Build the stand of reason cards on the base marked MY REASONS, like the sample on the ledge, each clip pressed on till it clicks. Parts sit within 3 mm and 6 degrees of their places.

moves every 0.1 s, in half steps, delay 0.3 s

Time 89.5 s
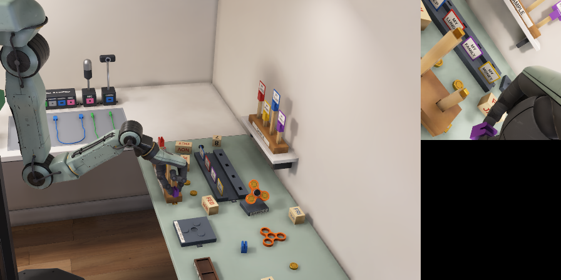C530 R488767633517596479591492540003t519540648i523571650m508554576r487550568e377755629

R494478544500518500500
R496492535502510501500
R497500519
hold
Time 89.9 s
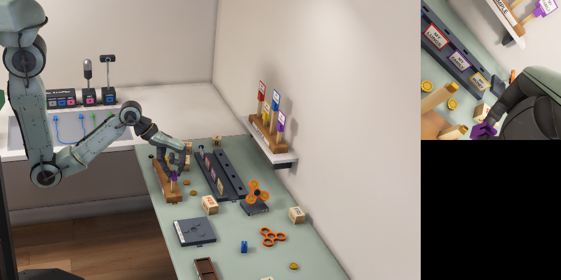C530 R486759645513596476598491520003t520540648i523571650m508554576r486552568e381755631

R500500500
hold
hold
R500504500498500499500
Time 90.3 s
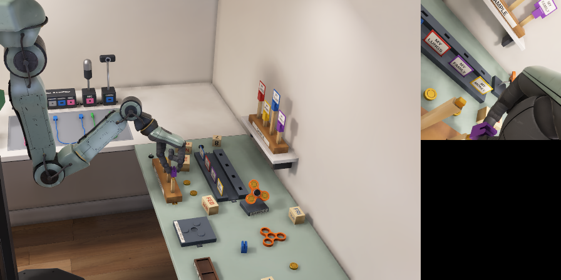C530 R486759648512596476598492517003t520540648i523571650m508554576r486552568e383755632

R500510500
R500512500497500501500
R502510501
R502510501500500500500
R500510500
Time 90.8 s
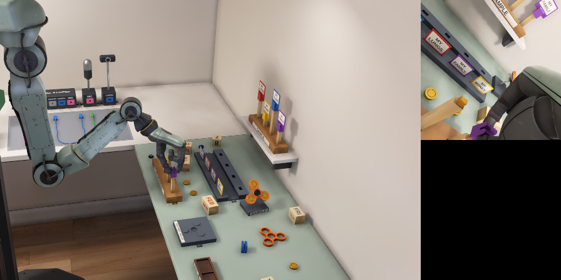C530 R486760648512596475598492517003t520540648i523571650m508554576r486552568e382755632

R498510499t505522493
R500510500
R500506500
hold
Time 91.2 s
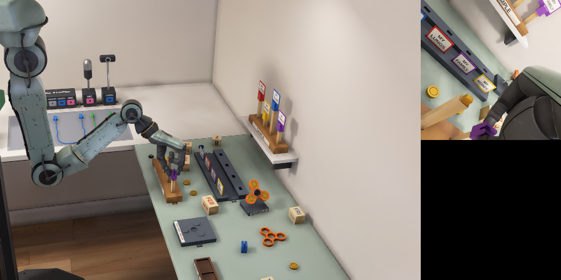C530 R486762648512596475598492517003t520540648i523571650m508554576r486552568e381755631

hold
Rt503518494i501483494
Rt501508498i500493498
Rt500499500i501500500
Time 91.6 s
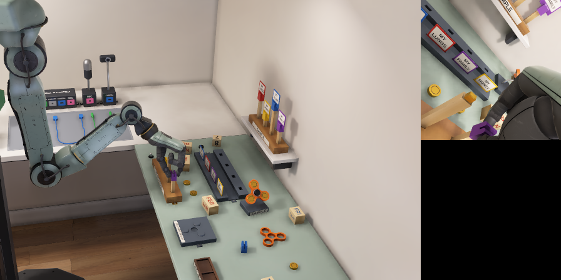C530 R486763648512596475598492517003t521540648i523571650m508554576r486552568e380755631

Ri501500500
Ri501500500
R500502500t501499500i500500499
Rt501498500i500502500
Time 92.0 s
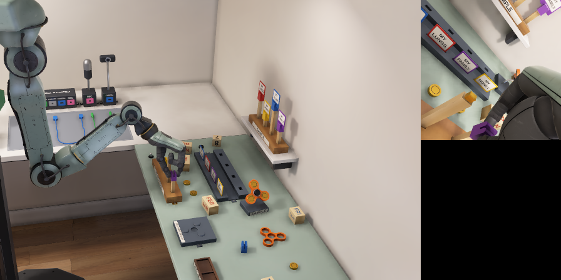C530 R486763648512596475598492517004t521539648i522572650m508554576r486552568e380755631

Rt501497500i500503500
Ri500503500
Rt499499500i499502500m500499504r500499503
Ri498501500m500500507r501497507
R500492500t498500500i498501500m500500507r501497508
